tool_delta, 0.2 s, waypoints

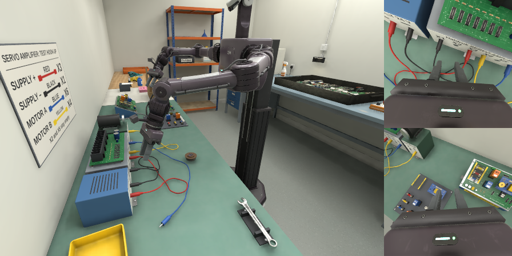R -297 280 1294, -41 74 -53, -79 0 61, 32. L -192 419 633, -33 92 -21, -54 0 84, 32. Base. Camera 505, 0 43 91, 100 0 0

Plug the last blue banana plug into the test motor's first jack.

R500500500 L506440503504500491500
